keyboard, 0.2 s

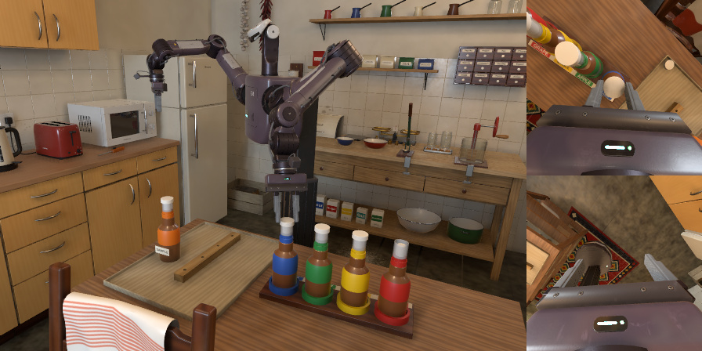R -495 222 1781, 0 100 0, -33 0 94, 110. L 76 410 940, 5 92 -38, -99 0 -15, 39. Base. Camera 646, 1 29 96, 100 -3 0

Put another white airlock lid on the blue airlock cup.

L> f3 x9
